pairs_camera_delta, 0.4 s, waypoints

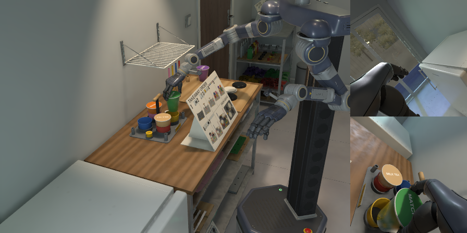R -14 -113 1966, -17 87 46, -72 21 -66, 87, tips 15 -6 125, 24 98 125, 6 93 126, -10 43 56, -22 42 51. L 319 74 1334, -34 93 15, 69 15 70, 96, tips 15 12 123, 21 -106 124, 4 -106 125, -13 -107 122, -28 -104 102. Base. Camera 1009, -5 -88 -48

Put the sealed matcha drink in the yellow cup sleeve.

R: position x=-13 y=+19 z=-14 rotation rx=+0.0 ry=-1.0 rz=-0.2 grip=-15 thumb thumb_x=+0 thumb_y=+26 thumb_z=+3 index index_x=-2 index_y=-20 index_z=+2 middle middle_x=+0 middle_y=-14 middle_z=-1 ring ring_x=+0 ring_y=+0 ring_z=+0 little little_x=+1 little_y=+0 little_z=+1 | L: position x=+0 y=+0 z=+0 rotation rx=+0.1 ry=+0.0 rz=+0.1 | base forward=+0 left=+0 turn_left=+0.0
